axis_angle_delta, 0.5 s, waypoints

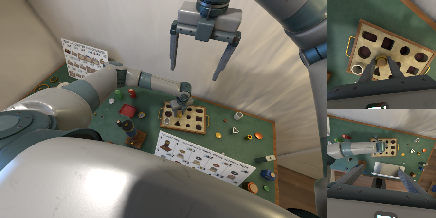R 441 34 527, 0 0 -100, 0 -100 0, 128. L 522 54 54, 0 0 -100, 63 -77 0, 47. Base. Camera 120 23 812, 46 17 -87, 34 -94 0

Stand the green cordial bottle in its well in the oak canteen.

right position: 0.0 0.0 0.0
left position: 0.1 4.7 5.0; rotation: 0.16 0.03 -0.99 2.2
base: 0.0 0.0 0.0
